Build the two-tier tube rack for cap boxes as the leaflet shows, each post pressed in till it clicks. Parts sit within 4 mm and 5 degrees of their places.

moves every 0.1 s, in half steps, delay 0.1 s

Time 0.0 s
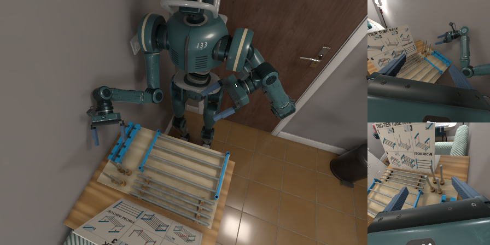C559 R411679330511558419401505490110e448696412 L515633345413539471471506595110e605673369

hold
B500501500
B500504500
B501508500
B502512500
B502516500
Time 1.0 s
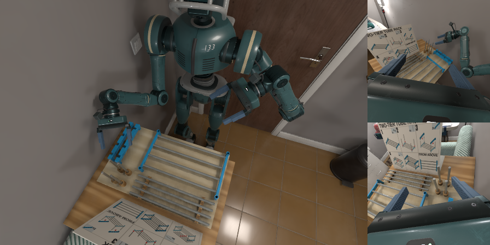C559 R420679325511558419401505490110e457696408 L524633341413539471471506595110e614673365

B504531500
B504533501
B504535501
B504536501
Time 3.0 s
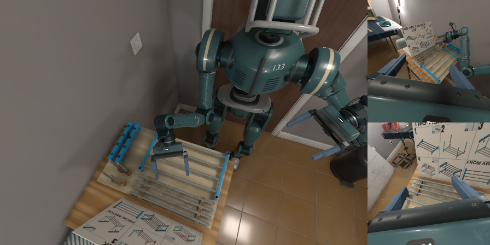C559 R481679293512558419401505489110e517696376 L585633310413539470470506595110e674673335

hold
hold
hold
hold
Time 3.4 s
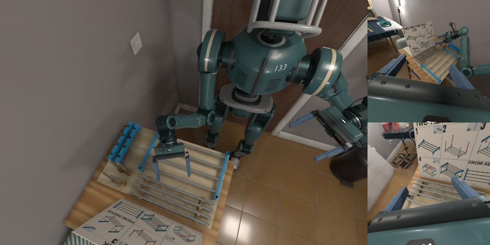C559 R482679292512558419401505489110e518696375 L586633309413539470470506595110e675673334

hold
hold
R499494497498498504500
R498482495497492512500
R498470490494488522500e470496497
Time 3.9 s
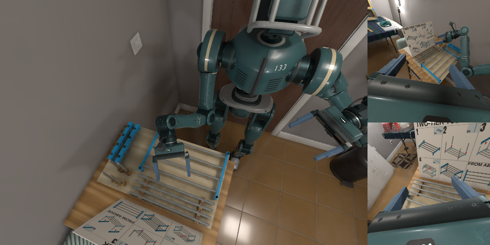C559 R482678292512558419401502487110e518696375 L586633309413539470470506595110e675673334

R499460488493484530500e459494499
R501450487490476537500e449490496
R502444486491472544500e440486497
R504442486492468551500e431480497
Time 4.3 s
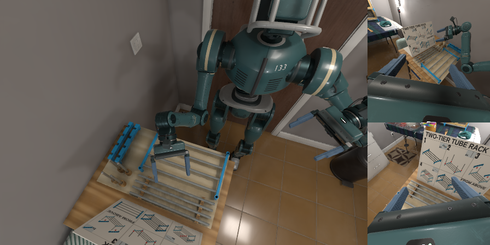C559 R482667289509555417408472471110e506694374 L586633309413539470470506595110e675673334

R508442488491464558500e423474500
R508448493494462561500e416470506
R506456496498460567500e412462510
R504468500501460569500e410454514
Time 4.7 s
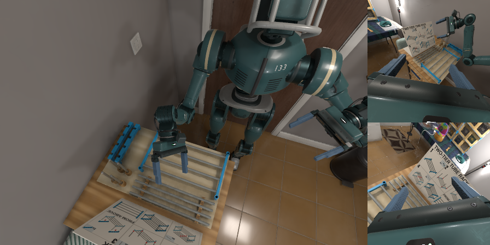C559 R484655287507556417443434451110e487686375 L586633309413539470470506595110e676673334

R499482506507458571500e409448522
R490496513511458571500e410442529
R477508520516460567500e416438534
R463518527522464563500e419434542
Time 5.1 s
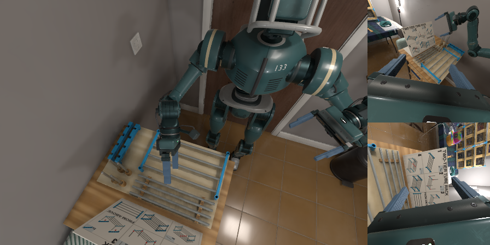C559 R481654290499564423502423436110e468674381 L586633309413539470470506595110e675673334

R451528535525466560500e425430549
R440534545530468555500e432430557
R432538552533472548500e444436560
R425538558534476542500e453440564
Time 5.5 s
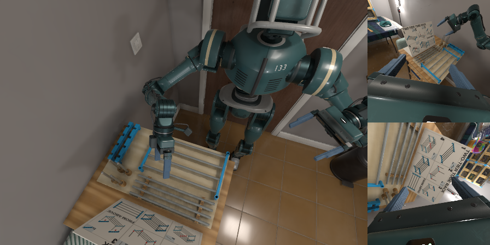C559 R469661299485576437547449428110e453659393 L586633309413539470470506595110e675673334

R422538565534478536500e458438567
R422536570534482527500e467446566
R425534571530486520500e476454566
R434530571528490515500e482462562
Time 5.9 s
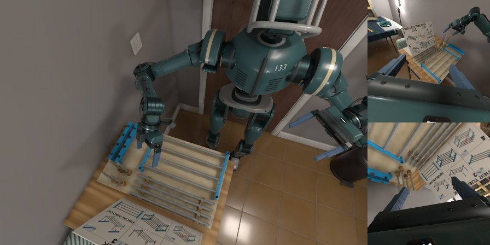C559 R453668312476584452565477427110e447649404 L586633309413539470470506595110e675673334

R443524566525492512500e488466550
R451520559521494507500e493474545
R462516549515496505500e496480538
R471514539514498504500e497486530
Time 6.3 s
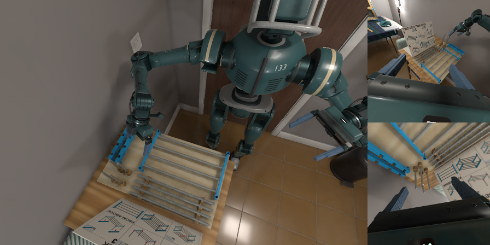C559 R440674327471590466570496429110e444641419 L586633309413539470470506595110e676673334

R482508525508498502500e499490517
R492504512
R498500504502500501500
hold
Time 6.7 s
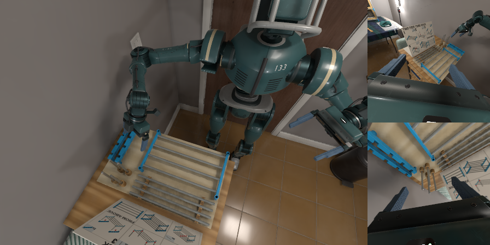C559 R438675331470591470571500430110e443639421 L586633309413539470470506595110e676673334

hold
hold
R485506489501500498460
R470510475501500498460
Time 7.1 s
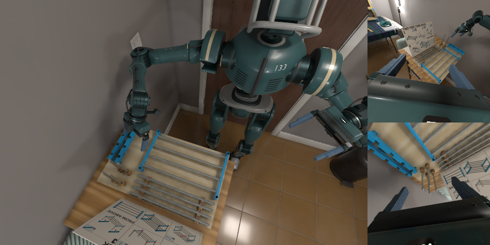C559 R438675330470591470571500430110e443639421 L586633309413539470470506595110e676673334

R452516460501500498460
R439520450502500496460
R435524446502500496460
R438528447501500498460
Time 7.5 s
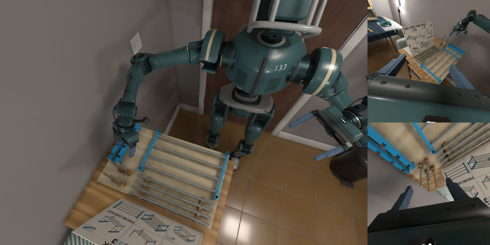C559 R426679321473592472571499430079e444642413 L586633309413539470470506595110e676673334

R457540465500500500460
R479548484500500500463
R492546494
R496536498
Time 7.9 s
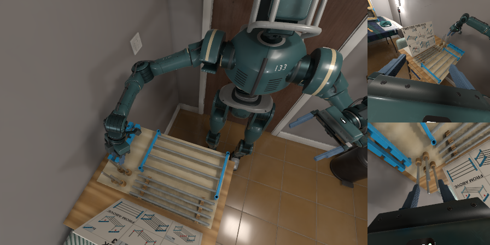C559 R418688315474592472571499430043e446645404 L586633309413539470470506595110e676673334

R500520500
hold
hold
R495514496
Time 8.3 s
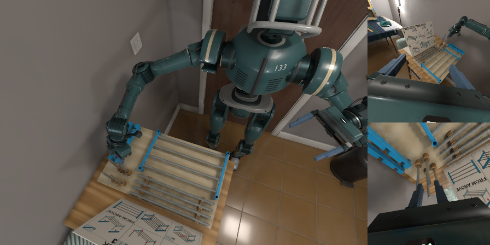C559 R418692315473592472571499430029e446647405 L586633309413539470470506595110e676673334

R492530490
R491538487
R491536487
R491532491
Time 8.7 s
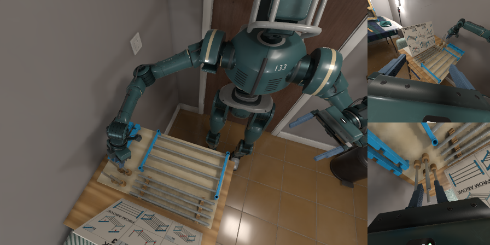C559 R416699312474592472571499430029e447650402 L586633309413539470470506595110e676673334

R493528492e503502493
R492526494
R493520492
R497514497
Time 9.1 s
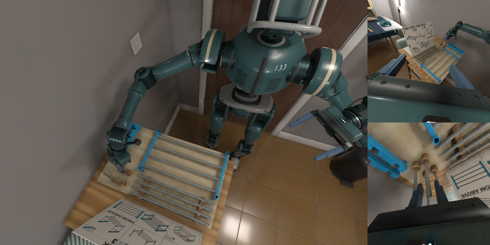C559 R415704311473592472571499430029e448650400 L586633309413539470470506595110e676673334

hold
hold
R500498500500500500472
hold
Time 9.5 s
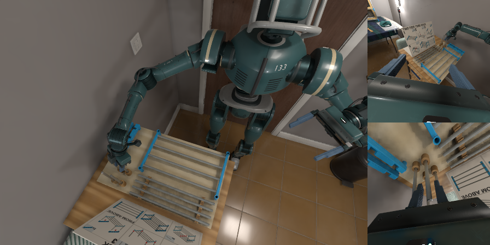C559 R414705311473592472571499430025e448651399 L586633309413539470470506595110e676673334

hold
hold
hold
hold
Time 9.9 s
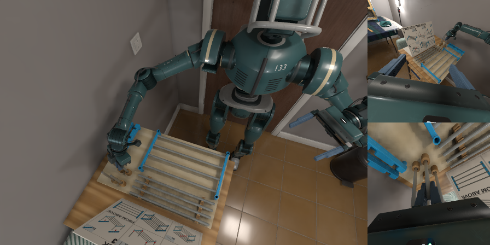C559 R414705311473592472571499430009e448651399 L586633309413539470470506595110e676673334

R500498500
R500484500
R500466500
R500454500
R502450501
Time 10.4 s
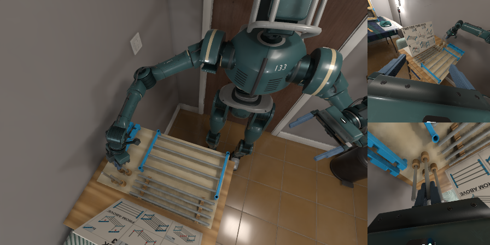C559 R414699311473592472571499430009e448649400 L586633309413539470470506595110e676673334

R503438499500498500500
R509432500
R537444506500492500500
R570462510500484500500
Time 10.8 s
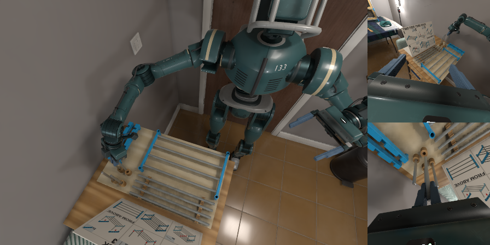C559 R416687311474592471572499431009e447646400 L586633309413539470470506595110e676673334

R593482514500478500500
R603496516500476500500
R605502515501476498500e495496526
R608504514501474498500
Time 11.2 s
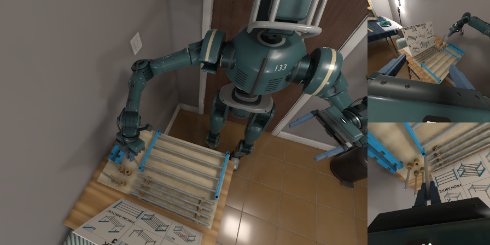C559 R440683314479592467584499446009e445645407 L586633309413539470470506595110e676673334

R607502516501474498500
R609504517503474499500
R607502516500476500500
R610502515500476500500
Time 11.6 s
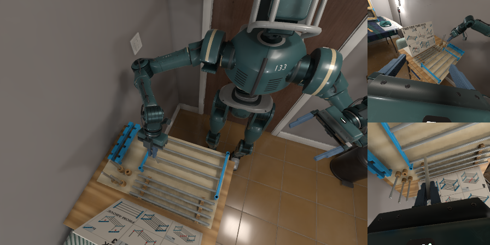C559 R461683317485592464592500461009e445645408 L586633309413539470470506595110e676673334

R608500514501476498500
R607502516501474498500
R607502516501474498500e509506467
R605500515500476500500
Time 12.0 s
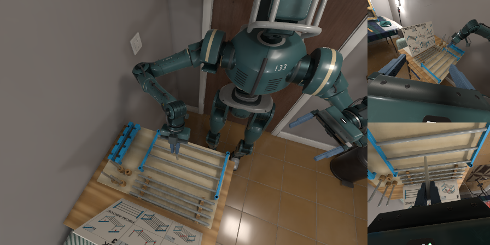C559 R485684321492592462598500479009e446648404 L586633309413539470470506595110e676673334

R605500515500476500500
R605500515501476498500
R606500518501476498500
R607500516500474500500
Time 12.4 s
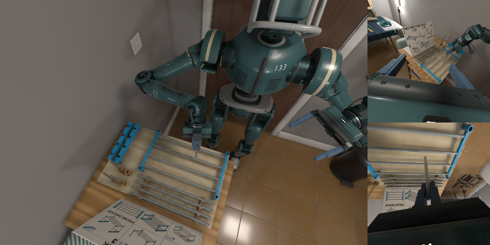C559 R511683325500592461600499500009e452651390 L586633309413539470470506595110e676673334

R607500516500474500500
R605500515500476500500e547508427
R606500518500476500500e554506426
R600502517501476498500e557508434
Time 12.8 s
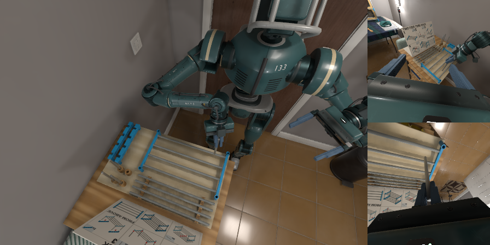C559 R532683328506592461599500516009e459653378 L586633309413539470470506595110e676673334

R580510513501482498500
R556518508500488500500
R529524504500492500500
R508526502
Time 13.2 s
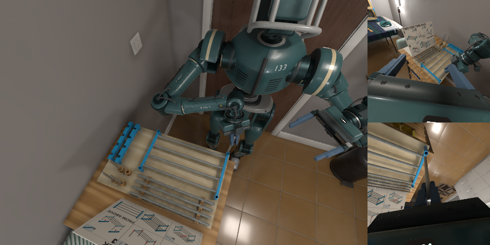C559 R548686331511592463596500529009e470655366 L586633309413539470470506595110e676673334

R500516500
hold
hold
hold
R499504502
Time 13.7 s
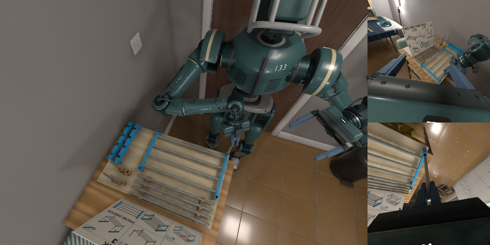C559 R548689331512592463596500529009e470657366 L586633309413539470470506595110e676673334

R500510504
R502512505498500499500
R501510503
R500510500
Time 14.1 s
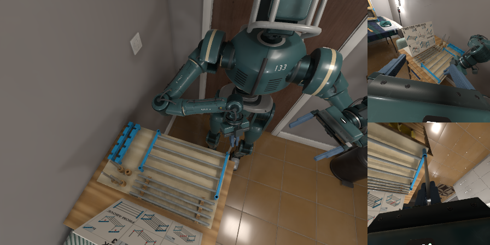C559 R548691332512592462596500529009e470659367 L586633309413539470470506595110e676673334

R500510500
R500512500
R500512500
R500512500
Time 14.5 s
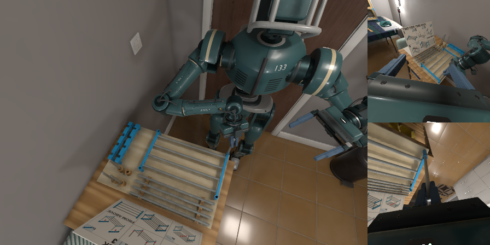C559 R548693332512592462596500529009e470660368 L586633309413539470470506595110e676673334

R500510500
R500510500
R500512500
R500512500
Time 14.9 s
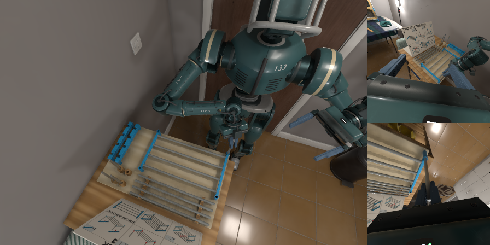C559 R548696332512592462596500529009e470661369 L586633309413539470470506595110e676673334

R502510501
R502510501
R500512500
R500514500
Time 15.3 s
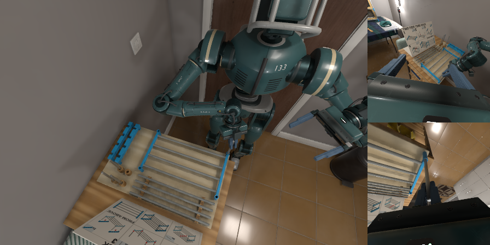C559 R548698332512592462596500529009e470662369 L586633309413539470470506595110e676673334

R500518500
R500522500
R500500500
hold
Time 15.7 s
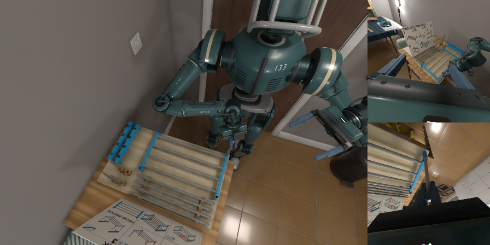C559 R548698332512592462596500529010e469663370 L586633309413539470470506595110e676673334

hold
hold
hold
hold
R500500500500500500519
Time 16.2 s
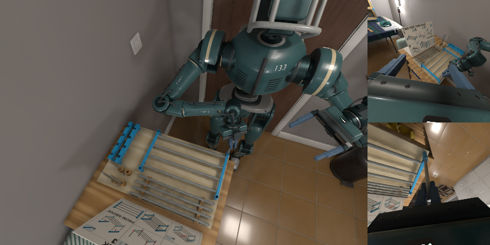C559 R548698332512592462596500529009e469663370 L586633309413539470470506595110e676673334

hold
hold
hold
R500498500
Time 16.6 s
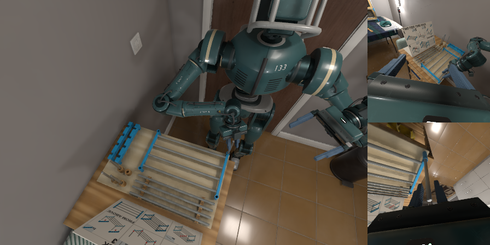C559 R548698332512592462596500529028e469663370 L586633309413539470470506595110e676673334

R499482502
R498460504
R500434504
R493418506
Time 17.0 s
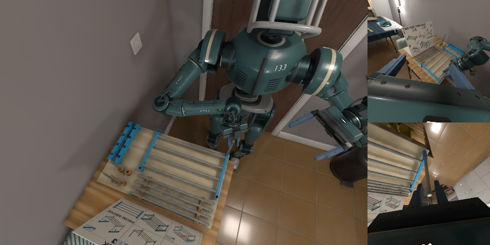C559 R548694332512592462596500529028e469661369 L586633309413539470470506595110e676673334

R462432500501508503500
R426460494501518503500
R401482490500524500500
R391496488498526499500
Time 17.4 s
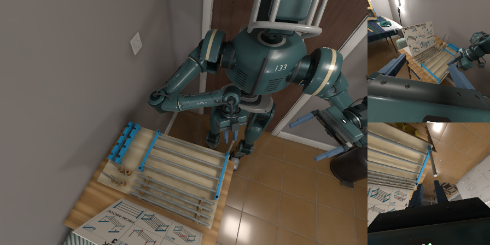C559 R540680332509592461597501523028e465653370 L586633309413539470470506595110e676673334

R387502488500526500500
R387504488500526500500
R385502487499528502500
R387502488499528502500e464476578
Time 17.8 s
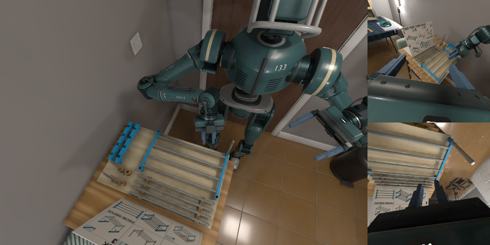C559 R512679329500592460600500501028e450650393 L586633309413539470470506595110e676673334

R389502489499526502500e470476574
R387502488499526502500
R386502490500528500500
R389502489498528499500
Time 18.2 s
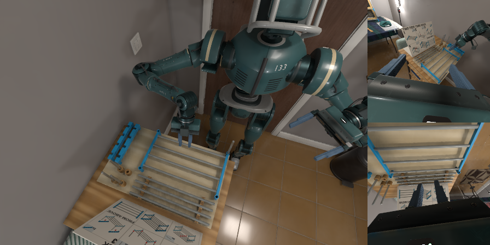C559 R487680326492591460598500480028e445646408 L586633309413539470470506595110e676673334

R387502488497526501500
R387500488499526502500
R386500490499528502500
R386502490499528502500
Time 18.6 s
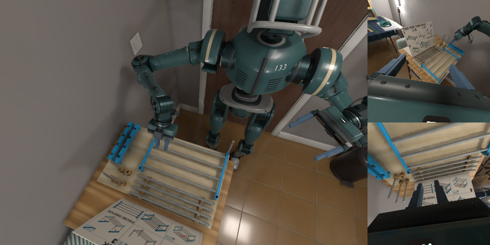C559 R461680324484591462592500460028e444644415 L586633309413539470470506595110e676673334

R389502489499526502500
R389502489499526502500
R389502489497526501500
R389500489497526501500e500494485
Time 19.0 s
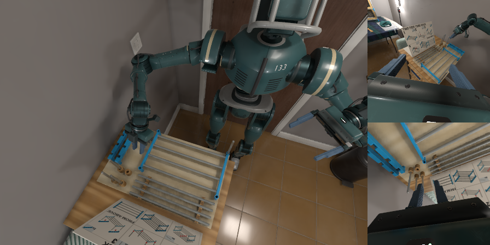C559 R439681322477591466583500444028e444644415 L586633309413539470470506595110e676673334

R389500489499528502500
R393504488499526502500
R423526491499518502500
R457544493499510502500
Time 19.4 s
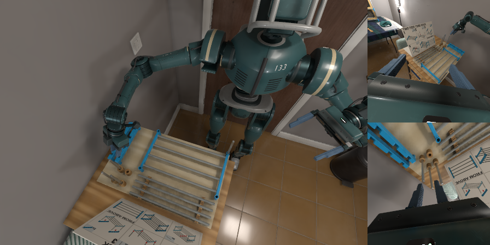C559 R412682319470591471569500428028e445644408 L586633309413539470470506595110e676673334

R482548496
R496538498500502500500
R500522500
hold
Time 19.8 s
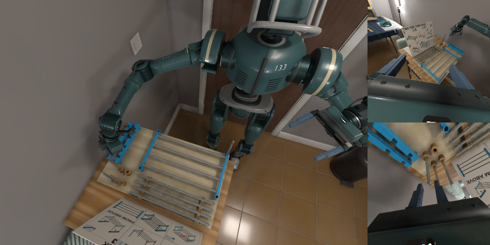C559 R408691319469591472567500425028e445647407 L586633309413539470470506595110e676673334

hold
R495516496
R491532491
R488538488498500499500
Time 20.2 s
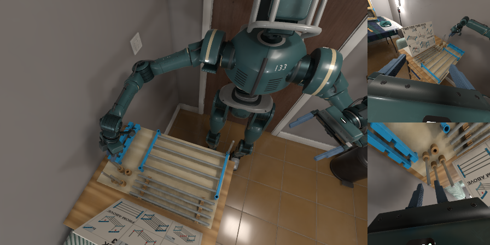C559 R408693318469591472567500425028e446647407 L586633309413539470470506595110e676673334

R488534488
R490530489
R492528490
R491526491
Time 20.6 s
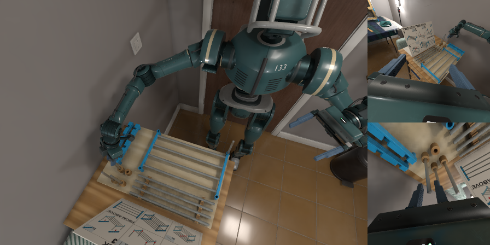C559 R405700316469591471567499425028e447650403 L586633309413539470470506595110e676673334

R492524494
R495514497
hold
hold
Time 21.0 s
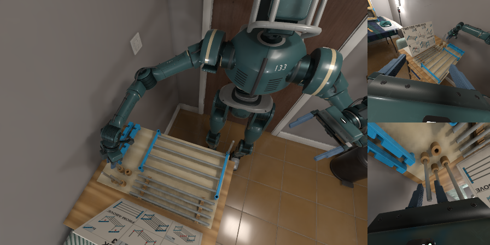C559 R404705315469591471567499425028e448652401 L586633309413539470470506595110e676673334

R500500500500500500472
R500500500
hold
hold
hold
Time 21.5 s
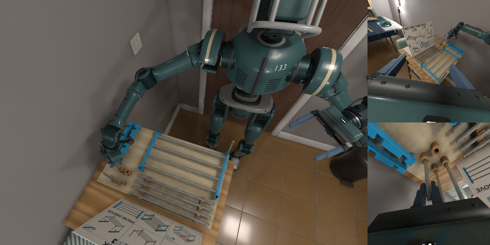C559 R404705315469591471566499425010e448652401 L586633309413539470470506595110e676673334

hold
R500496500
R500482500
R500464500
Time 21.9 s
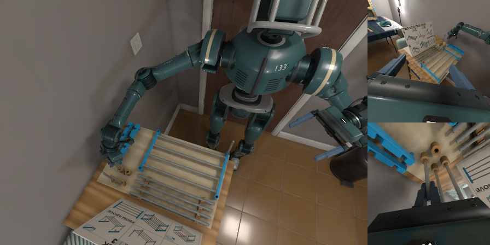C559 R404704314469591471567499425009e448652401 L586633309413539470470506595110e676673334

R500452500
R500446500
R503434499e494472499
R512428497500496500500
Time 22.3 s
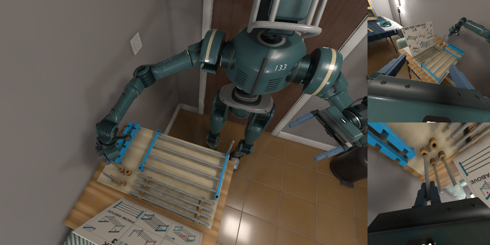C559 R404691314469591471566499425009e447647401 L586633309413539470470506595110e676673334

R546446486500490500500
R579470477500484500500
R599488471500480500500
R606498470500478500500
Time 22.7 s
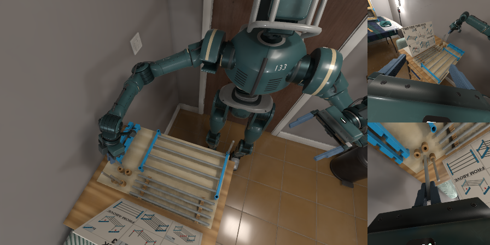C559 R416683311471590468573499432009e446645402 L586633309413539470470506595110e676673334

R606500470500478500500
R607502468501478498500e506502477
R607502468501478498500
R606500470500478500500
